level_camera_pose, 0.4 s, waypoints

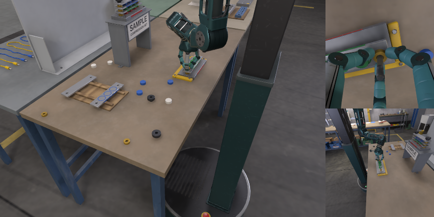R 116 585 1010, 0 100 0, -95 0 -30, 21, tips 0 -18 152, 17 10 152, -16 9 153. Base. Camera 1442, -1 65 76, 100 2 0
R529646502500600500405500470021t500500500i500500500m500500500 B500500500

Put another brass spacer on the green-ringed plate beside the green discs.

R529647502500600500405500470032t500494500i505503500m494503500
